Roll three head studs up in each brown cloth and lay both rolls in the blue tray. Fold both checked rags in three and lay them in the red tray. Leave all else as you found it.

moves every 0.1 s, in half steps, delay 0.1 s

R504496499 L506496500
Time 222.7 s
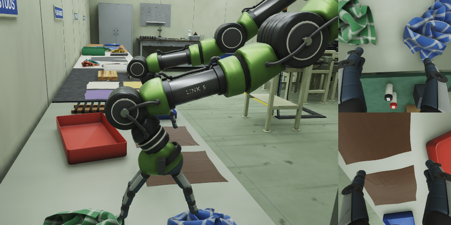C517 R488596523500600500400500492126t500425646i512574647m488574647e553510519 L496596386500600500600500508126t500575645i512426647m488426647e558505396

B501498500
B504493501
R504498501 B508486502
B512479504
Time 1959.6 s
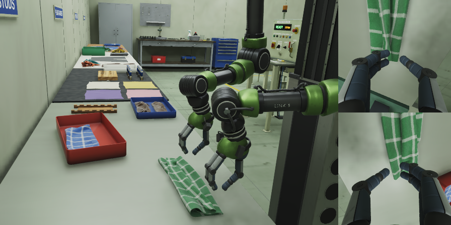C517 R520608493472596492408471473022t500480645i512519646m488519646e583532549 L537607435473596492592528527022t500520646i512481646m488481647e620530427

hold
R500498500
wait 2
R502496501 L502496501
R502484501e500486500 L502484501e502484501
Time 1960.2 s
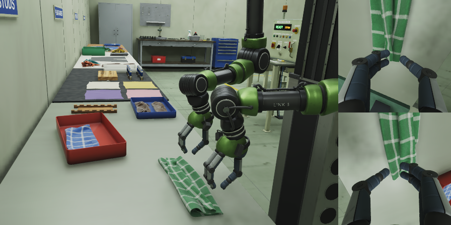C517 R520607493472596492408471473022t500480645i512519646m488519646e583532549 L537607435472596492592529527022t500520646i512481646m488481647e620530427

R502472501e500472500 L502472501e502472501
R502466501e500464500 L502466501e500464500
R502474501e500472500 L502476501e500472500
hold
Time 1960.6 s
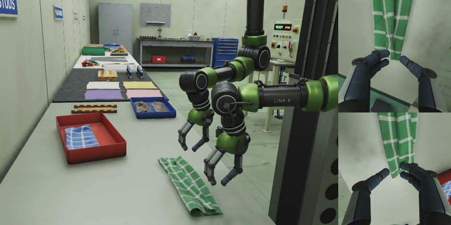C517 R520604493472596492408471473022t500480645i512519646m488519646e583529549 L537604435472596492592529527022t500520646i512481646m488481647e620527427

hold
R500498500
L500498500
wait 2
R490500499t500496500i500504500m500504500 L492500499t500506500i500494500m500494500
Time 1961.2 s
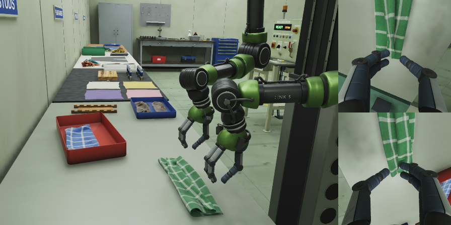C517 R520602493472596492408471473022t500480645i512519646m488519646e583527549 L537602435472596492592529527022t500520646i512481646m488481647e620525427

R477502499500498500500 L481502500
R460506495501496498500i500503500 L466506501t500505500
R447508495 L453508501501502498500
R441510493501496496500 L448510500
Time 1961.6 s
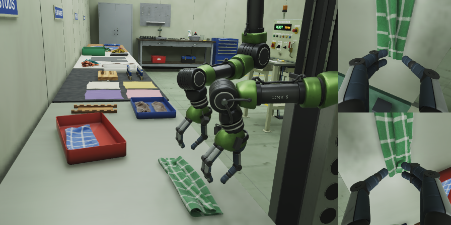C517 R516603493472596492408471472029t500477645i512523646m488523646e580528545 L534603435472596492592529527033t500525646i512476647m488475647e616527427

R441512493501494496500 L446512499501502496500
R445512494 L452514499
R449512494501494496500 L456514498501502496500
R456514494502496494500 L463514498502502494500
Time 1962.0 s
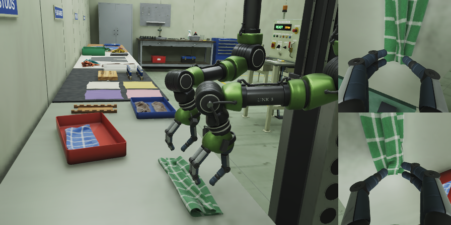C517 R507605491474596492409473469030t500476645i512523646m488523646e573529539 L525605435474596493593527526034t500526646i512475647m488475647e607528428

R460514495503496492500 L465514499503502492500
R464516494503496491500 L469516498503500491500
R466516495504496489500 L471516499504500489500
R470518496504496489500 L473518498504500489500
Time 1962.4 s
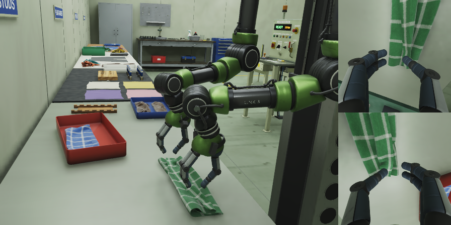C517 R501607491478597492408477467030t500476645i512523646m488523646e568529535 L520607435478597494594523526034t500526646i512475647m488475647e600529429

R474518496504496489500 L475518498504500489500
R482516498503496491500 L484516499504500489500
R486512498503498492500 L487512500
R494508500 L494508500502500494500
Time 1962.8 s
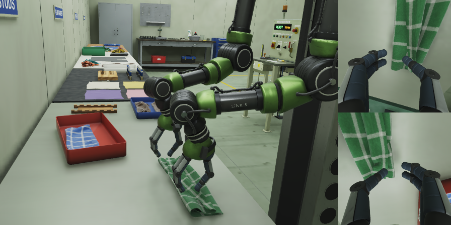C517 R497610490484599494408483465030t500476645i512523646m488523646e560528531 L516610434484599496595517526034t500526646i512475647m488475647e592529429

hold
hold
hold
hold
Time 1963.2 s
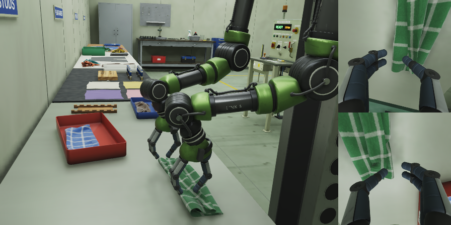C517 R496611490486599494408485464030t500476645i512523646m488523646e558528530 L515611434486599497595514526034t500526646i512475647m488475647e589529429

R501502503503500499500 L502502501499500497500
R500504506504500495500 L500504500
R499508510504500493500 L500510500500500494500
R498512512503500491500 L501514498503500491500
R498514514504500489500 L503516499504500489500
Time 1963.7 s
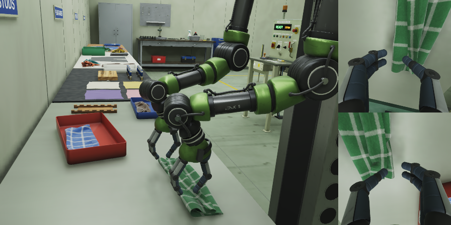C517 R496612491489599496407488464030t500476645i512523646m488523646e556527528 L515612434488599497596512526034t500526646i512475647m488475647e587528429

R498516512504500489500 L501516498504500489500
R499516510506498489500 L503516499502500488500
R499516508506498489500 L503518499502500488500
R500516506506500489500 L500516500501500490500
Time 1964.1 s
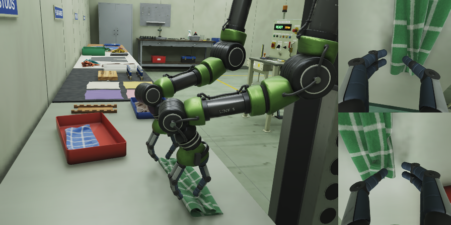C517 R495614492494600498407494464030t500476645i512523646m488523646e553527527 L515615434494600498596506526034t500526646i512475647m488475647e583528429

R501516504503500491500 L500518500503500491500
R501518503503500491500 L500516500503500491500
R501518503503500492500 L502516501503500492500
R501516503503500492500 L502514501503500492500
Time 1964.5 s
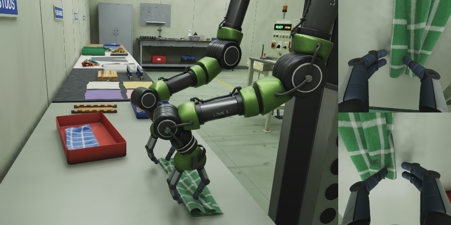C517 R495618493500600500407500463030t500476645i512523646m488523646e547525524 L515618434500600500596500526034t500526646i512475647m488475647e577527429

R502512501 L500510500
R502508501501500496500 L502506501
hold
hold
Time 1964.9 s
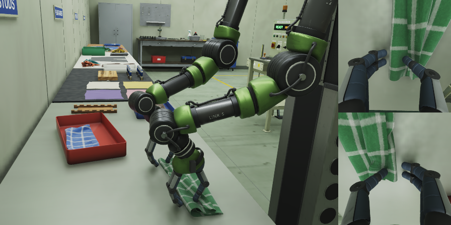C517 R495620493503600501407503463030t500476645i512523646m488523646e545524523 L515620434503600501596497526034t500526646i512475647m488475647e575527429

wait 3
R502500501 L502500501
R502502501 L502502501
R502504501
R502506501
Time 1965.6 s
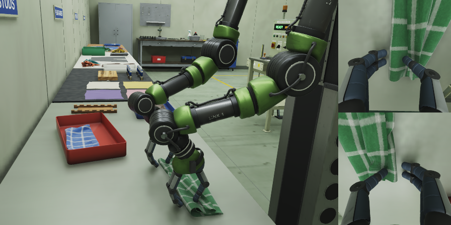C517 R495620493504600502407504463030t500476645i512523646m488523646e544524523 L515620434503600501596497526034t500526646i512475647m488475647e575527429

R502506501
R502506501 L502502501
hold
Rt500499501 L500502500
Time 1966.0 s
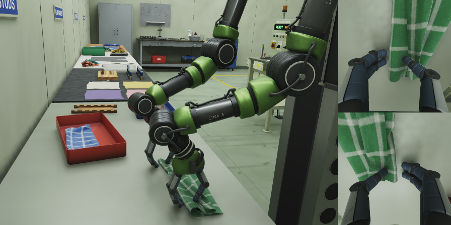C517 R495621493504600502407504463030t500476645i512523646m488523646e543524522 L516620434503600501596497526034t500526646i512475647m488475647e574527429

hold
hold
hold
hold
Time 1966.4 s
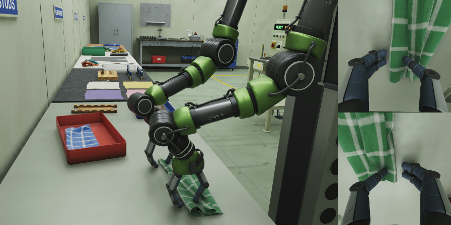C517 R495621493504600502407505463030t500476645i512523646m488523646e543524522 L515621434503600501596497526034t500526646i512475647m488475647e574526429

R504504501t500504500i500495500m500495500 L504500501t500495500i500505500m500505500
R506504502 L506500502
R508502503t500504500 L508502503t500494500i500505500m500505500
R509502503t500504500i500495500m500495500 L509502503t500494500i500505500m500505500
R509502503t500504500i500495500m500495500 L509502503t500495500i500505500m500505500
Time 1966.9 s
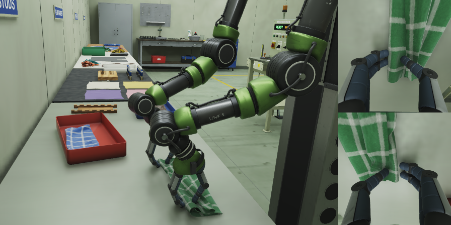C517 R496621494504600502407504463020t500480645i512518646m488518646e544524522 L516621434503600501596497526022t500520646i512481647m488480647e575527429

R509502505t500504500i500495500m500495500 L509502503t500495500i500505500m500505500
R509502503t500503501i500495500m500495500 L509502503t500495500i500505500m500505500
R508504503t500503501i500495500m500495500 L510502501t500495500i500506500m500506500
R508504503t500504501i500495500m500495500 L510502501t500495500i500506500m500506500
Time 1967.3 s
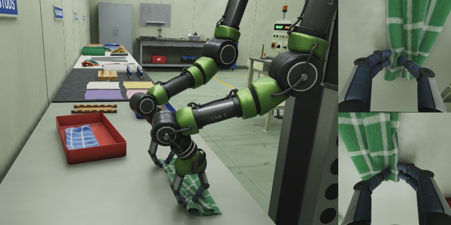C517 R497621494504600502407504463012t500484645i512513647m488513647e545525523 L517621434503600501596497526013t500515646i512485647m488485647e576527429

R509504503t500504500i500495500m500495500 L510502501t500495500i500506500m500506500
R511504506t500502500i500494500m500494500 L509502503t500495500i500506500m500506500
R511504506t500499500i500494500m500494500 L511502504t500495500i500507499m500507499
Ri500493499m500493499 Lt500494500i500507499m500507499
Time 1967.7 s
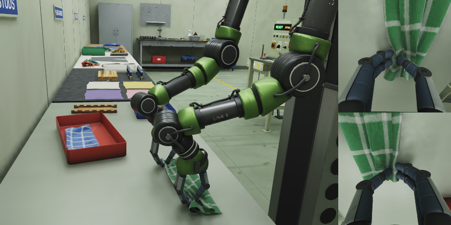C517 R498620494504600502407504463005t500487645i512509647m488509647e546525524 L518621435503600501596497526003t500510646i512490648m488490648e577527429

R508504503t500499500i500493499m500493499 Lt500500499i500508499m500508499
Ri500497499m500497499 Li500507499m500508499
Rt500509496i500493496m500493496 Lt500497499i500503498m500504498
Rt500517492i500487493m500487493 Lt500487496i500508496m500508496
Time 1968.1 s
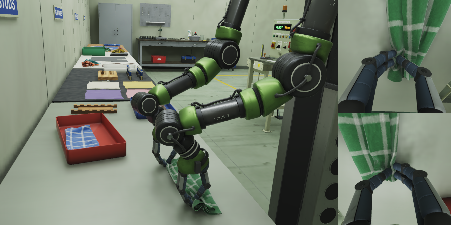C517 R498621494504600502407504463002t500486645i512505647m488504647e547525524 L519620435503600501596497526000t500511646i512495648m488495648e578527429

Rt500522489i500483491m500484491 Lt500479491i500513493m500513493
Lt500476487i500519490m500518490
Rt500518491
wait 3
R504498501499500502500 L504500499
R504496501499500504500 L504498501499500502500
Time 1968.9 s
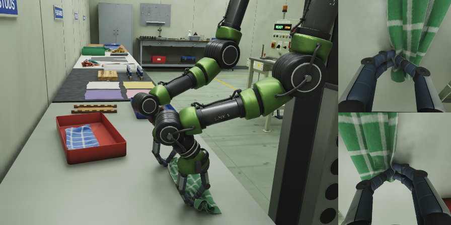C517 R498621494504600502407504463000t500490643i512503646m488502646e547525524 L519621435503600501596497526000t500508645i512494647m488494647e578527429

R504492501498500506500 L504494501499500504500
R504488501497500508500 L504488501498500506500
R506484502497500509500 L504484501497500508500
R506482502497500509500 L504480501497500509500
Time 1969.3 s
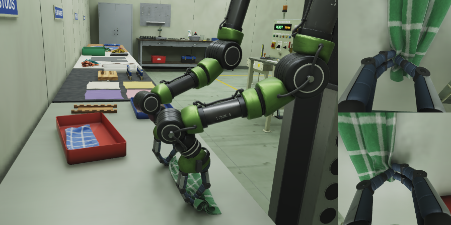C517 R499619495500600500407500463000t500491643i512502645m488502645e551526526 L519619435501600500596499527000t500507645i512494647m488495647e581528429

R506480502496500511500 L504478501496498511500
R506478502496502513500 L506476502496498513500
R508474503495502515500 L506474502496498513500
R509472503493502515500 L508472503495498515500
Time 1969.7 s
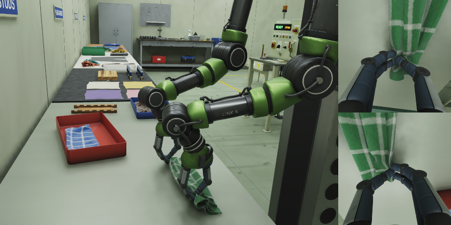C517 R499617495495600499407494464000t500491643i512502645m488502645e555527528 L519616435495600498596505527000t500507645i512494647m488495647e585528429

R511472504493502515500 L508472503495498515500
R512472502493502515500 L511472504495498515500
R514472502495504515500 L509474503495498515500
R514474502496504513500 L512474502498498514500
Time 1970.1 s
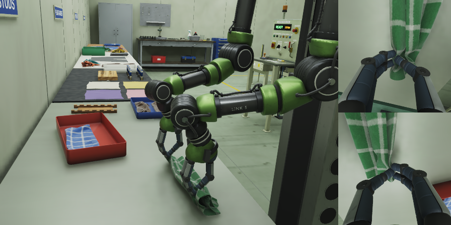C517 R501612495486599495407485465000t500491643i512502645m488502645e564529533 L521611436486599495595515528000t500507645i512494647m488495647e594529429

R513476504496504513500 L510476501498498514500
R511476504496504511500 L510476501496498511500
R514478502496504511500 L512478502496498511500
R514478502496504511500 L511478504496498511500
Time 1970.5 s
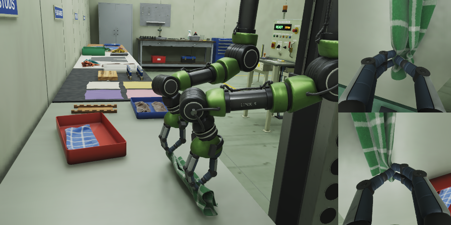C517 R502608495480598493408479468000t500491643i512502645m488502645e568529536 L522608436481598493594521529000t500507645i512494647m488495647e599529429

R514484502496502511500 L511482504496498511500
R510486501 L508486503497500509500
R508492503498500506500 L508492503498500506500
L504496501
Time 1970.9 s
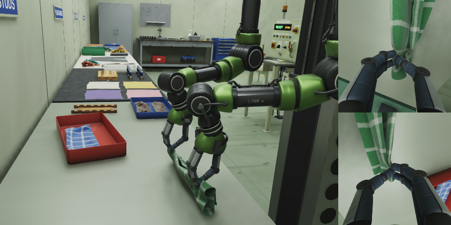C517 R504606496474596492409473469000t500491643i512501645m488502645e573529539 L523605436475596491592527529000t500507645i512494647m488495647e605528428

L502498501
hold
hold
hold
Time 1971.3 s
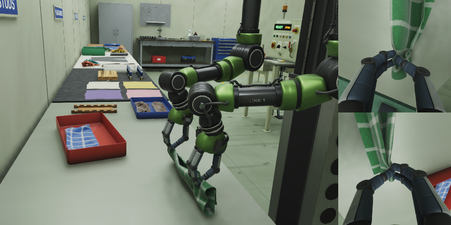C517 R504606496474596492409472469000t500491643i512501645m488502645e574529539 L523605436475596491592527529000t500507645i512494647m488495647e605528428

R504494501499502502500 L504494501499500502500
R508490501498502506500 L508490501498500506500
R511482499497502509500 L512482502497500509500
R515476501496502511500 L514478502498500514500
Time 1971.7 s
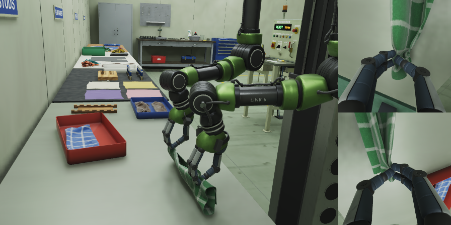C517 R504605496472596491409471470000t500491643i512501645m488502645e575529540 L523605436473596491592528529000t500507645i512494647m488495647e606528428

R515472501494502513500 L514472502497500516500
R516472501493502515500 L516472503497500516500
R515470501493502515500 L514470502495500515500
R514470502496502513500 L512470502496500513500
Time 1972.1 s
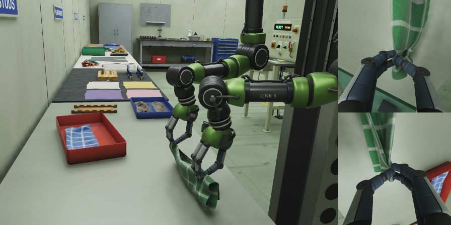C517 R506600496465593489411463472000t500491643i512501645m488502645e581528544 L525600436465593489589537528000t500507645i512494647m488495647e614527427

R512470502496502513500 L509470503496500513500
R511472504496500511500 L508472503496500513500
R509476503496500511500 L508476503496500511500
R508482503 L506482502
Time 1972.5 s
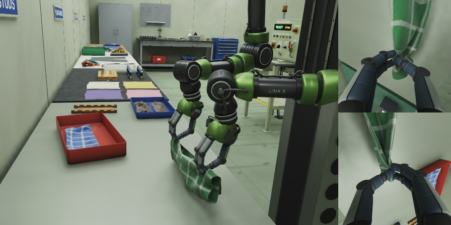C517 R507596496460591487413458473000t500491643i512501645m488502645e584527547 L526596437459590487586543527000t500507645i512495647m488495647e618526425

R504488501498500506500 L504488501498500506500
R504494501
hold
hold
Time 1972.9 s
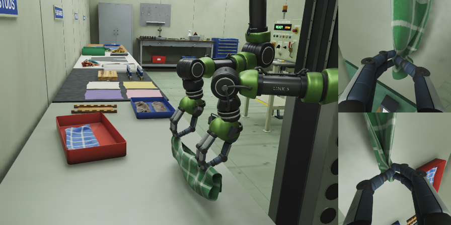C517 R508595496457589486415455474000t500491643i512501645m488502645e587526549 L527594437457589486585546527000t500507645i512495647m488495647e620525424

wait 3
R500502500 L502502501501500498500
R500506500501502498500 L500506500501502496500
R497510501501502496500 L496510499502504494500
R496514501503504492500 L494514498503504492500
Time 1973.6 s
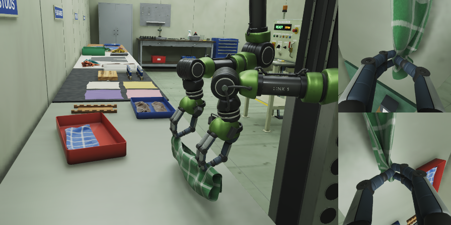C517 R508595496457589486415455474000t500491643i512501645m488502645e587526549 L527595437457589486585545527000t500507645i512495647m488495647e620525425

R492516499504504493500 L490518499503504492500
R490518499505504491500 L488518498503504492500
R488518498503504491500 L484518497503504491500
R486518498503502491500 L482518496503504491500
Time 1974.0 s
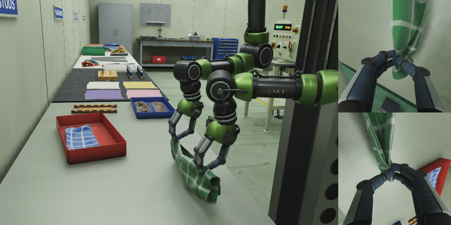C517 R507597496460591489413459475000t500491643i512501645m488502645e584527547 L525597437460591488587541525000t500507645i512495647m488495647e616526426

R482518496503502491500 L477518494503502491500
R475518494503500491500 L475518494504500489500
R472518495504500489500 L469518492504500489500
R468518494502500488500 L466518493504500489500
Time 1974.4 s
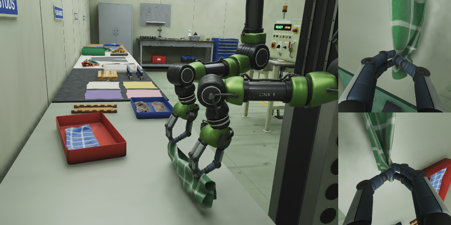C517 R504600496465593491410464475000t500491643i512501645m488502645e579528543 L522600436465593491590536525000t500507645i512495647m488495647e610528427

R468518494502500488500 L465520493504500489500
R466520493503500491500 L465520493504500489500
R466522493503500491500 L463522492503500491500
R466522493503500491500 L463522492501500490500
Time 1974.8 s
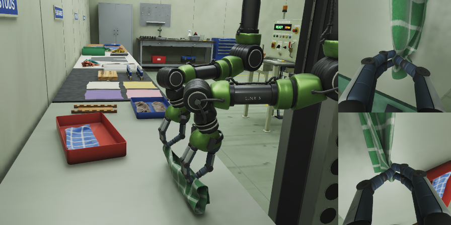C517 R499603495471595492408470475000t500491643i512501645m488502645e572529538 L517604435471595493592530526000t500507645i512495647m488495647e601529429

R468524494504500489500 L465524493501500490500
R470524494504500489500 L466524493502500488500
R473524493504500489500 L468524494504500489500
R475522494504500489500 L470522494504500489500
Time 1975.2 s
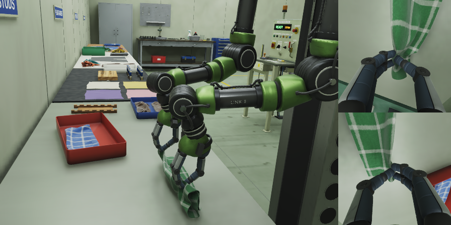C517 R494607494476597494407476474000t500491643i512501645m488502645e564529533 L511607433477597494594524526000t500507645i512495647m488495647e592529429

R477522494503500491500 L473522493503500491500
R478520495503500491500 L477522494503500491500
R482520496501500490500 L480520496503500491500
R486518498501500490500 L482518496503500491500
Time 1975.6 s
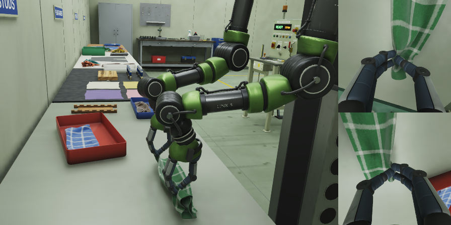C517 R490612493483598496405482474000t500491643i512501645m488502645e555527529 L506612432483598496595517526000t500507645i512495647m488495647e580528429

R490516499501500490500 L486516498503500491500
R492516499503500491500 L488516498501500490500
R492514497503500491500 L490514499501500490500
R494514498503500491500 L492512497503500491500
